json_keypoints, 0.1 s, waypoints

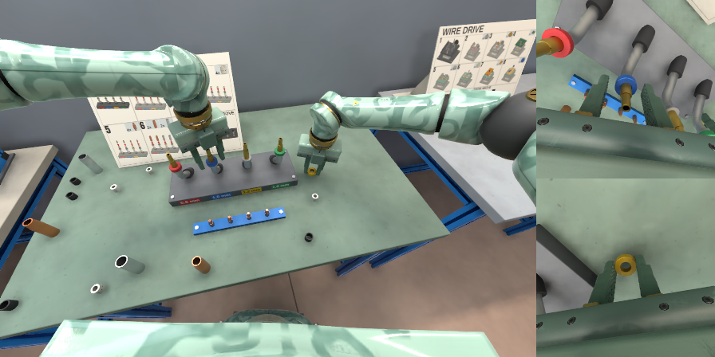R 548 -129 30, 1 0 -100, -21 -98 -1, 28. L 487 154 140, 0 0 -100, 59 -81 0, 45. Base. Camera 163 2 507, 59 1 -81, 2 -100 0
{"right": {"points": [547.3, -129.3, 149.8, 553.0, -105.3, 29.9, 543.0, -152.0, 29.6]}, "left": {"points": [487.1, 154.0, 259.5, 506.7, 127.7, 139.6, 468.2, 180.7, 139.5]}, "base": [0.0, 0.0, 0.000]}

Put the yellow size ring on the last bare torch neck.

{"right": {"points": [547.5, -129.2, 163.1, 550.5, -118.8, 43.2, 546.4, -138.3, 43.0]}, "left": {"points": [488.3, 154.0, 263.8, 506.6, 128.3, 143.7, 468.9, 180.0, 143.9]}, "base": [0.1, 0.1, 0.000]}
